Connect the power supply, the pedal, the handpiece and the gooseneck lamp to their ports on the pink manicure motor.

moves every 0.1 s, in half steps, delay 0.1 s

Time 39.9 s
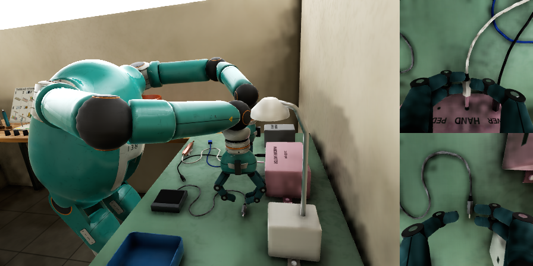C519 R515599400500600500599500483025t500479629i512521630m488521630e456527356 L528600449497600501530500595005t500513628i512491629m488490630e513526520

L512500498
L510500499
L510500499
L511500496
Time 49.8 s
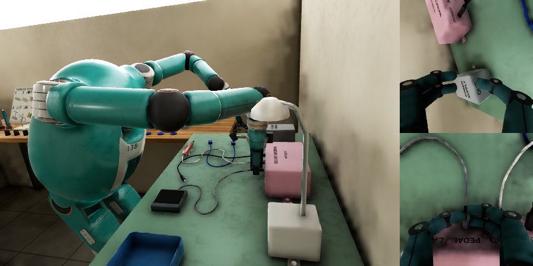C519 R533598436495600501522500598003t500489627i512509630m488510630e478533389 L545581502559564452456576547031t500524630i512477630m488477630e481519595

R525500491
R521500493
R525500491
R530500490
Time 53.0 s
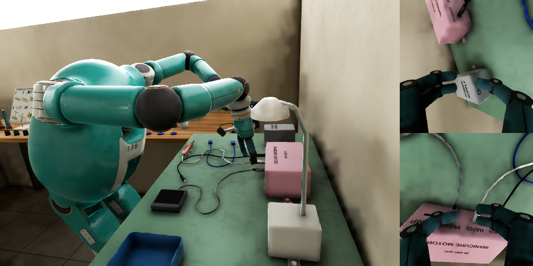C519 R529588444523597508482496598030t500476630i512523631m488523631e473527377 L545581502559564452456576547031t500524630i512477630m488477630e481518595

R490486537493446454500
R492484537490448453500
R492484537485450450500
R492486537480452450500
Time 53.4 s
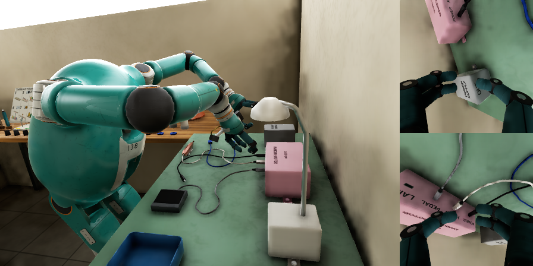C519 R528585452550585517447515583030t500476630i512523631m488523630e471528373 L545581502559564452456576547031t500524630i512477630m488477630e481519595

R493488534480458454500
R493490528482466462500
R495494521488476470500
R498496513492486482500
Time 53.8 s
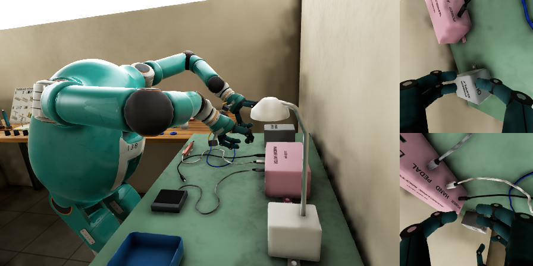C519 R527582459569568524435545562030t500476630i512523631m488523630e471529373 L545581502559564452456576547031t500524630i512477630m488477630e481519595

R500498506495494491500
R501498502499498496500
hold
hold
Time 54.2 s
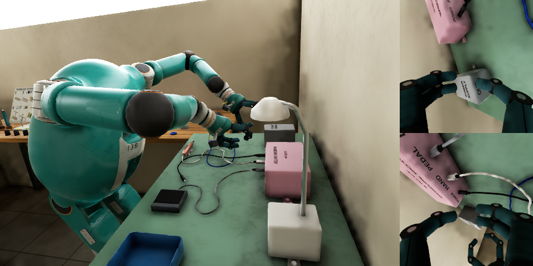C519 R527581460573564525436551557030t500476630i512523631m488523630e471530374 L545581502559564452456576547031t500524630i512477630m488477630e481519595

B500500501
B500502510
B499504527
B499507545
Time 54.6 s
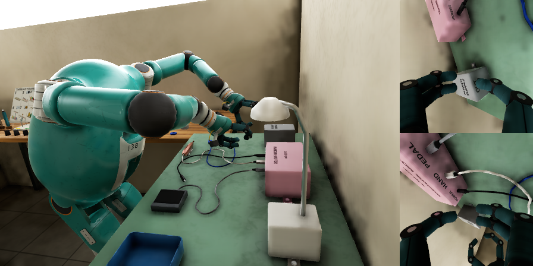C519 R527581465572564528434550555030t500476630i512523631m488523630e474530377 L545581508561564454454576546031t500524630i512477630m488477630e477519599

B499509557
B499510561
B498509557
B499507547
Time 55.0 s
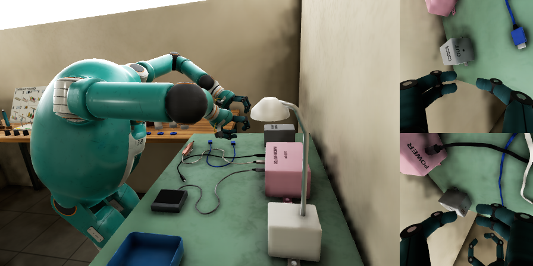C519 R528581492566564539425550543030t500476630i512523631m488523630e491530395 L538581537568564465447576537031t500524630i512477630m488477630e456519614

B499504531
hold
hold
hold
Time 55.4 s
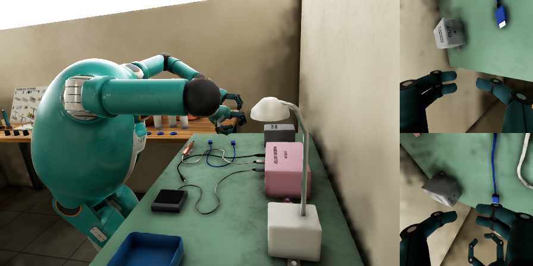C519 R527581500564564543423551539030t500476630i512523631m488523630e496530402 L534581545570564469445576534031t500524630i512477630m488477630e448519618

hold
hold
hold
hold
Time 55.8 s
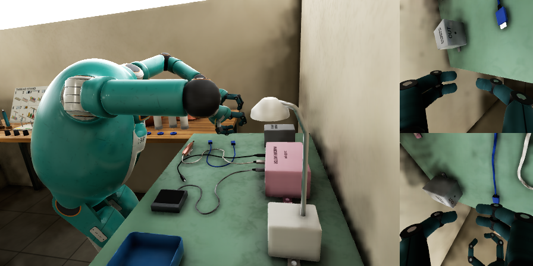C519 R527581500564564543423551539030t500476630i512523631m488523630e496530401 L534581545570564469445576534031t500524630i512477630m488477630e448519618

R500504506496498506500
R498510513490496514500
R498520524482492527500
R497528535475488538500
R496534544470484547500
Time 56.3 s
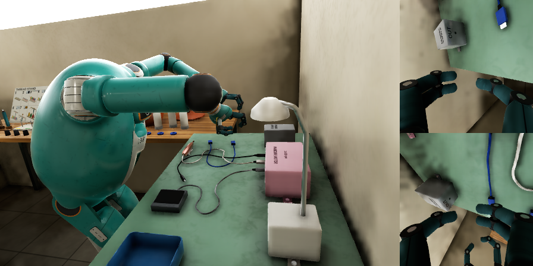C519 R527584502555574540417544533030t500476630i512523631m488523630e497527406 L534581545570564469445576534031t500524630i512477630m488477630e448519618

R495540548467482552500
R495540548471482550500
R494536544477484544500
R495530534484490533500
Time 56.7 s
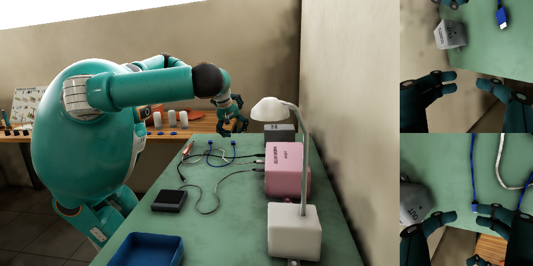C519 R525594513515596523402513512030t500476630i512523631m488523630e499525430 L534581545570564469445576534031t500524630i512477630m488477630e448519618

R497524522490494520500
R500516513495496510500
R502508506
R501504502
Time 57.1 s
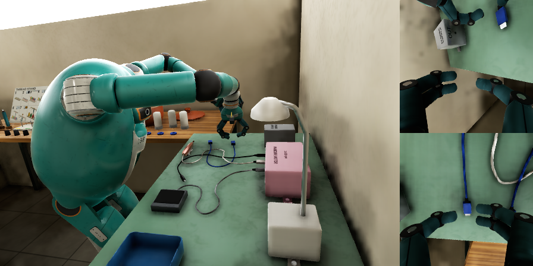C519 R524598518500599517400499506030t500476630i512523631m488523630e499529438 L534581545570564469445576534031t500524630i512477630m488477630e448519618

hold
hold
hold
R500506500t500501499i500498499m500499500
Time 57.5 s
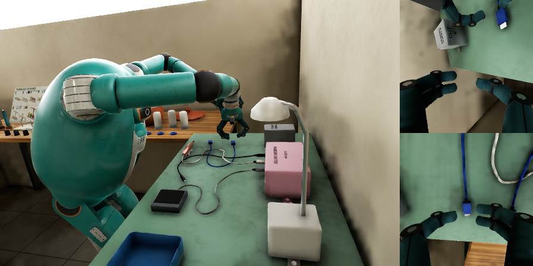C519 R524598518501598517400500507030t500476630i512523631m488523630e499529438 L534581545570564469445576534031t500524630i512477630m488477630e448519618

R499512498t500505498i500495498m500496499
R499522498499502498500t500502499i500498499m500498499
R499526498t500505498i500496498m500495498
R498528501t500499501i500501501m500500501
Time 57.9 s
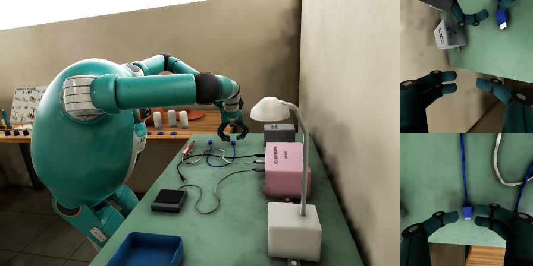C519 R524602518502599517400500508024t500479628i512520630m488521630e499531438 L534581545570564469445576534031t500524630i512477630m488477630e448519618

R500524500m500501501
R500518500
R500512500
R500506500
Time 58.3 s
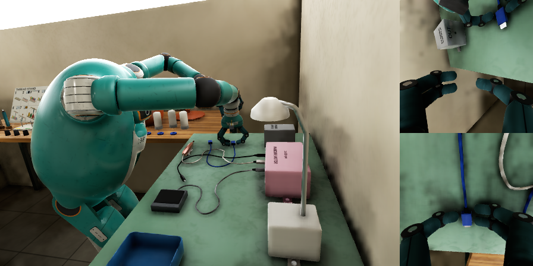C519 R524606518502599517400500508025t500478629i512521630m488521630e498534438 L534581545570564469445576534031t500524630i512477630m488477630e448519618

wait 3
Rt500505500i500497501m500496500
Ri500496500m500495500
Rt500505500i500495500
Rt500503500i500495500m500495500
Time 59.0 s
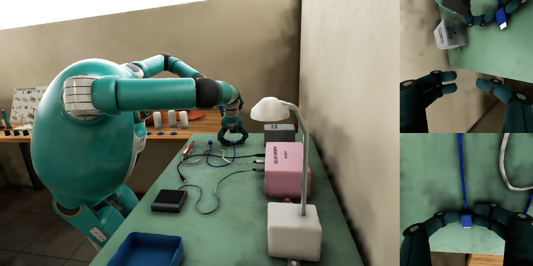C519 R523607518502599517400500508020t500482629i512519630m488518630e498534439 L534581545570564469445576534031t500524630i512477630m488477630e448519618

Rt500502500m500495500
R500502500t500497500i500496501m500501500
Ri500496501m500501500
Ri500496501
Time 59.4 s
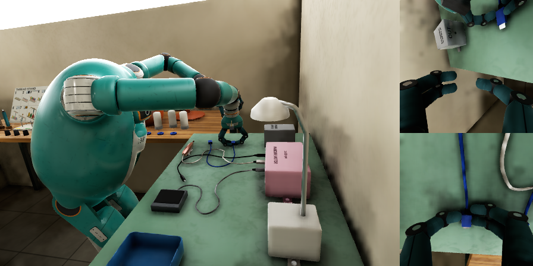C519 R524607518502599517400501508014t500483630i512514630m488515631e498534439 L534581545570564469445576534031t500524630i512477630m488477630e448519618

Ri500495500
Ri500495500
Ri500495500
Ri500496501
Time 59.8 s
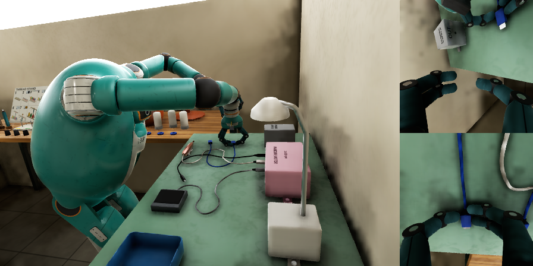C519 R523607518502599517400500508015t500480630i512508630m488516631e498534439 L534581545570564469445576534031t500524630i512477630m488477630e448519618

Rt500506498i500498499m500496498
Rt500511495i500496497m500492497
Rt500516492i500491494m500488494
R500498500t500516491i500489493m500488494
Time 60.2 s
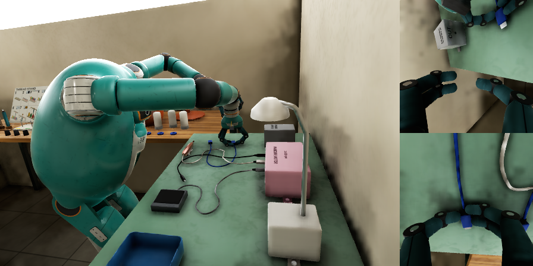C519 R524607518502599517400501508010t500483629i512507630m488515630e498534439 L534581545570564469445576534031t500524630i512477630m488477630e448519618

R500492500t500514492i500490494
R506476498t500514492i500489494 L492502496502498506500
R513460495 L483506489503494514500
R526442491 L468512475504488524500
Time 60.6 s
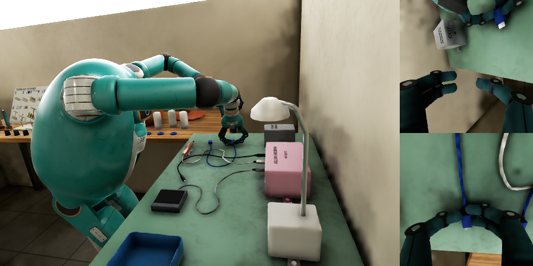C519 R524605517502599517400501508009t500484629i512507630m488514630e498533438 L534581545569566469444575534031t500524630i512477630m488477630e449518618

R541430484 L453518463508482535500
R550424480 L437524452513474549500
R550428480 L425528443516468558500
R541444484 L420532439520466559500e607514425
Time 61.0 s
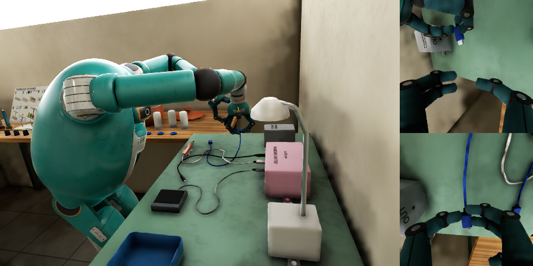C519 R532591514502598517400501508009t500484629i512507630m488514630e499527437 L523585538553583482423556529031t500524630i512477630m488477630e458520613

R528462488 L418534441524464557500e607516410
R514480493 L428536451524466551500e590520412
R504492499 L441538463523472541500
L457540481517480530500
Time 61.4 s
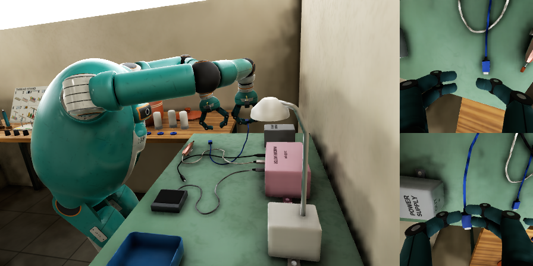C519 R538581512502598517400500507009t500484629i512507630m488514630e499523437 L504594526513599509401512511031t500524630i512477630m488477630e483525592

L475532494510488518500
L486524503505494509500
R500500500 L496516506
L500510506
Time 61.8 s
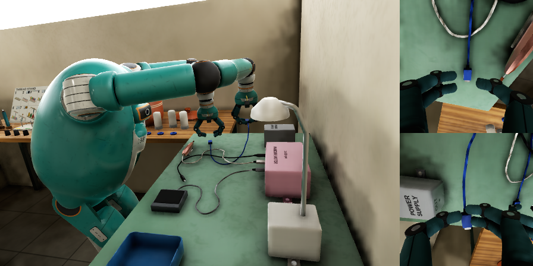C519 R538581512502598517400501507009t500484629i512507630m488514630e499522437 L499599525501599517400500503031t500524630i512477630m488477630e485528588

L501504504500500500500
hold
hold
L499506498500498500500
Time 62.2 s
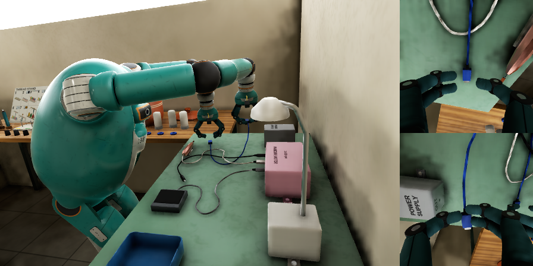C519 R538581512502598517400501507009t500484629i512507630m488514630e499522437 L499601526500598517400500503031t500524630i512477630m488477630e485529589

L499512498t500497498i500503499m500503499
L499522498t500498500i500502500m500502500
L499526498499498498500t500496498i500503499m500503499
L500528500t500501501i500500501m500500501
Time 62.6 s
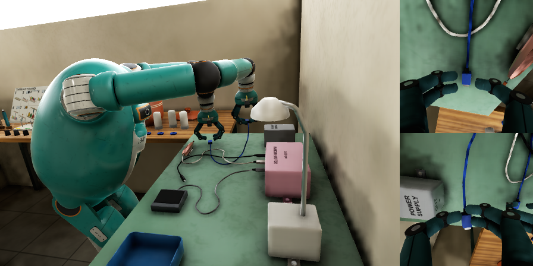C519 R538581512502598517400501507009t500484629i512507630m488514630e499522437 L498605525500599517400500502026t500522629i512479630m488479630e485531588

L500524500t500497499i500503499m500503499
L500518500t500501501i500500501m500499501
L500512500
L500506500
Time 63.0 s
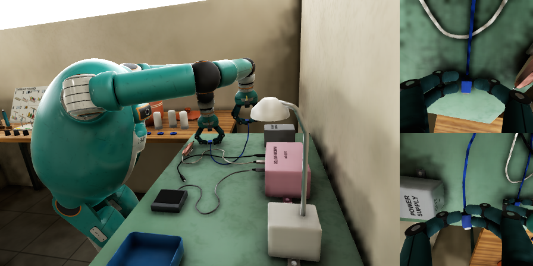C519 R538581512502598517400501507009t500484629i512507630m488514630e499522437 L498609526501599517400500501025t500522629i512480630m488480630e485534588

hold
Li500498501
hold
L498502501t500496500i500503501m500504500
Lt500495500i500504501m500505500
L496502501m500505500
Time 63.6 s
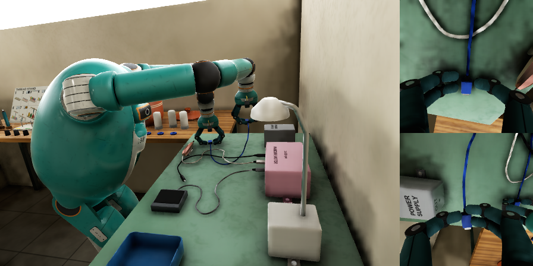C519 R538581512502598517400501507009t500484629i512507630m488514630e499522437 L498609525501599517400501501021t500519629i512482630m488482631e485534588

L496502501501502502500t500497500i500504501m500505500
L498500501t500497500i500504501m500505500
Lt500501500i500504501m500501500
Lt500502500i500504501
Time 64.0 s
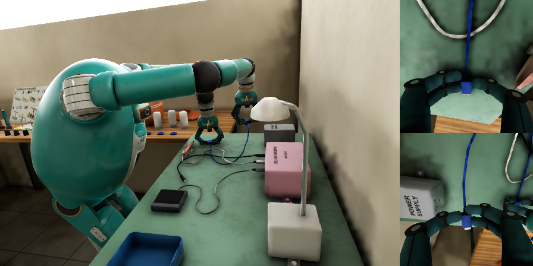C519 R538581512502598517400500507009t500484629i512507630m488514630e499522437 L498609526500599517400500502015t500517630i512486630m488485631e485534588

Li500505500m500499499
hold
Li500505501
Li500504501
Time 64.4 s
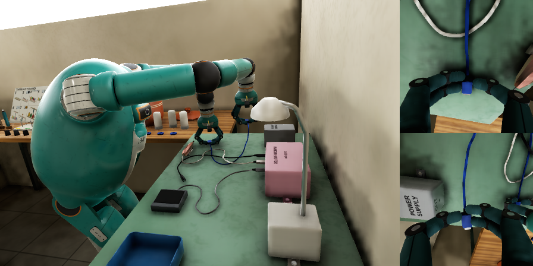C519 R538581512502598517400501507009t500484629i512507630m488514630e499522437 L498609526500599517400500502015t500519630i512490630m488484631e485534588

L500502500500498500500t500498499i500499500
Lt500493497i500502498m500504498
Lt500489494i500505496m500508496
Lt500486493i500509495m500510495
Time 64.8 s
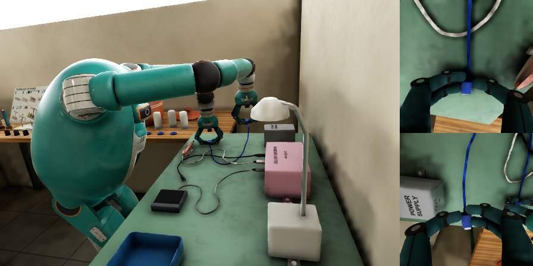C519 R538581512502598517400501507009t500484629i512507630m488514630e499522437 L498609526500599517400500501012t500517629i512492630m488485630e485534588

L500500500t500489494i500508496m500509496
R499496498500508500500 L500494500t500487493i500510495m500510495
R499490496500520500500e500484494 L500486500500502500500t500487492i500511495m500511495
R497482491498534501500 L503472501500510500500t500486492
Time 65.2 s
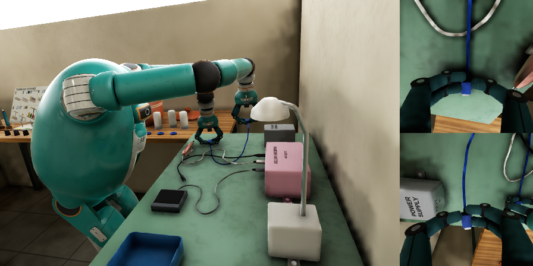C519 R538581511503599517401500514009t500484629i512507630m488514630e499521437 L498607526500599517400500502010t500516629i512492630m488486629e485533588

R495474487499548503500 L506458506498522501500
R494470483501562502500 L512444511496536499500i500511494m500511495
R493464481501570502500 L516432516496552499500m500512495
R493460479501574502500t500515491i500488493m500487494e497462480 L519426519496564499500
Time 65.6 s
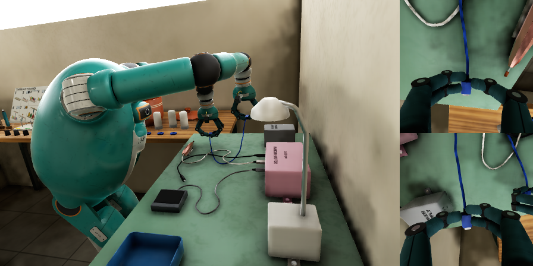C519 R537575508508599515413500549009t500484629i512507630m488514630e499517434 L500598527504599514402501522010t500515629i512492630m488486630e483528591

R493462479503576501500t500517489i500486492m500485493e496460482 L522422522496572499500t500485491i500512494m500513494
R493462479504576501500t500519488i500485491m500484492e494460483 L523422524497578499500t500483489i500514492m500514492
R493462481504574501500t500520487i500484490m500483491 L525422523499578496500t500481487i500515491m500516491
R494468483504566501500t500520486m500483490 L523424524500578494500t500480486i500516490
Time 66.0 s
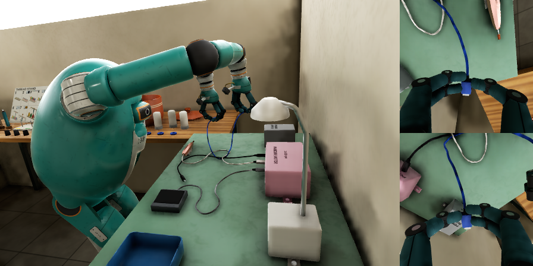C519 R536566503515598510458498591009t500484630i512507631m488514631e497507429 L506579532512599506433503574009t500515629i512492630m488486630e475516600

R495474485504556501500t500520486 L525424523502578493500
R496480489504542501500t500519487m500484491 L522430520502570493500m500517491
R497486492504526499500t500516490i500487492m500486493 L519442517502558493500
R499494496502514499500t500515491i500488493m500487494 L513458513502542495500t500481487i500515491m500516491
